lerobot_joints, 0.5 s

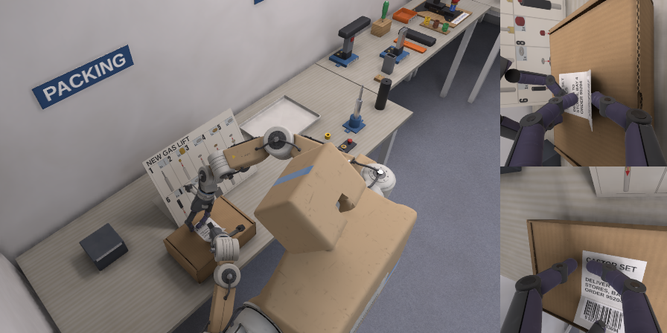R joints 97 -2 -126 57 -35 27 -99, 511 -11 99, 9 40 -91, -9 -91 -40, 11, tips 0 -16 146, 0 11 144. L joints 22 2 -55 108 11 -76 35, 430 -31 111, 62 -37 -69, -72 6 -69, 15, tips 0 16 146, 0 -15 146. Torso joints 475. Base. Camera -166 434 1276, 45 -50 -74, -77 -64 -4
{"right_j1.pos": 97.1, "right_j2.pos": -2.0, "right_j3.pos": -125.7, "right_j4.pos": 57.3, "right_j5.pos": -35.2, "right_j6.pos": 26.6, "right_j7.pos": -99.2, "right_grip.pos": 9, "right_thumb_x.pos": 0.0, "right_thumb_y.pos": -16.4, "right_thumb_z.pos": 146.2, "right_index_x.pos": 0.0, "right_index_y.pos": 11.0, "right_index_z.pos": 144.0, "left_j1.pos": 22.3, "left_j2.pos": 1.5, "left_j3.pos": -54.6, "left_j4.pos": 107.5, "left_j5.pos": 11.1, "left_j6.pos": -76.0, "left_j7.pos": 35.3, "left_grip.pos": 12, "left_thumb_x.pos": 0.0, "left_thumb_y.pos": 16.4, "left_thumb_z.pos": 146.3, "left_index_x.pos": 0.0, "left_index_y.pos": -15.0, "left_index_z.pos": 146.2, "t1.pos": 475.1, "forward.pos": 0.0, "left.pos": 0.0, "turn_left.pos": 0.0}

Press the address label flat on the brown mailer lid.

{"right_j1.pos": 99.6, "right_j2.pos": 3.5, "right_j3.pos": -123.0, "right_j4.pos": 69.4, "right_j5.pos": -35.9, "right_j6.pos": 20.6, "right_j7.pos": -96.9, "right_grip.pos": 16, "right_thumb_x.pos": 0.0, "right_thumb_y.pos": -17.1, "right_thumb_z.pos": 146.4, "right_index_x.pos": 0.0, "right_index_y.pos": 21.3, "right_index_z.pos": 148.8, "left_j1.pos": 22.4, "left_j2.pos": 1.6, "left_j3.pos": -54.7, "left_j4.pos": 107.5, "left_j5.pos": 11.2, "left_j6.pos": -76.0, "left_j7.pos": 35.4, "left_grip.pos": 11, "left_thumb_x.pos": 0.0, "left_thumb_y.pos": 15.4, "left_thumb_z.pos": 146.3, "left_index_x.pos": 0.0, "left_index_y.pos": -15.2, "left_index_z.pos": 146.1, "t1.pos": 474.8, "forward.pos": 0.1, "left.pos": 0.2, "turn_left.pos": 0.0}
